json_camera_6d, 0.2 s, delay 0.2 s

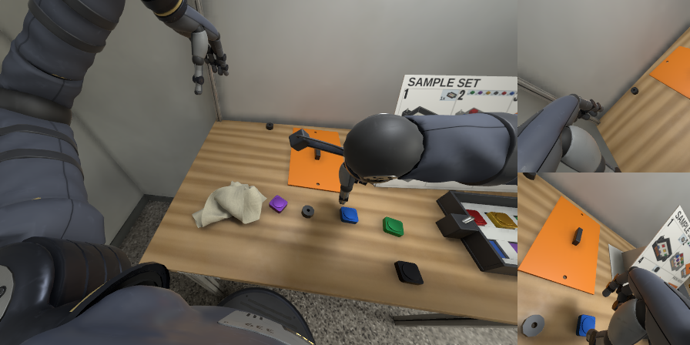R 202 35 397, 13 70 71, 51 -66 56, 35, tips 15 12 124, 15 81 125, 6 43 74, -10 40 66, -22 39 59. L -110 -220 405, 0 66 75, -34 70 -62, 96, tips 15 12 123, 21 -106 124, 4 -106 125, -13 -107 122, -28 -104 102. Base. Head 20 49. Camera 425, 0 -66 -75
{"right": {"position": [0.202, 0.035, 0.397], "rotation": [-0.853, -0.281, 0.440, 0.505, -0.660, 0.556], "gripper": 0.035, "thumb": [0.015, 0.012, 0.124], "index": [0.015, 0.081, 0.125], "middle": [0.006, 0.043, 0.074], "ring": [-0.010, 0.040, 0.066], "little": [-0.022, 0.039, 0.059]}, "left": {"position": [-0.110, -0.220, 0.405], "rotation": [0.940, 0.257, -0.225, -0.342, 0.705, -0.621], "gripper": 0.096, "thumb": [0.015, 0.012, 0.123], "index": [0.021, -0.106, 0.124], "middle": [0.004, -0.106, 0.125], "ring": [-0.013, -0.107, 0.122], "little": [-0.028, -0.104, 0.102]}, "base": [0.000, 0.000, 0.000], "head": [0.350, 0.848]}

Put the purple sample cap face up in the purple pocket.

{"right": {"position": [0.096, 0.031, 0.407], "rotation": [-0.770, -0.373, 0.518, 0.626, -0.598, 0.500], "gripper": 0.035, "thumb": [0.015, 0.012, 0.124], "index": [0.015, 0.082, 0.125], "middle": [0.006, 0.043, 0.074], "ring": [-0.010, 0.040, 0.066], "little": [-0.021, 0.039, 0.059]}, "left": {"position": [-0.110, -0.220, 0.405], "rotation": [0.940, 0.257, -0.226, -0.342, 0.705, -0.621], "gripper": 0.096, "thumb": [0.015, 0.012, 0.123], "index": [0.021, -0.106, 0.124], "middle": [0.004, -0.106, 0.125], "ring": [-0.013, -0.107, 0.122], "little": [-0.028, -0.104, 0.102]}, "base": [0.000, 0.000, 0.000], "head": [0.350, 0.848]}
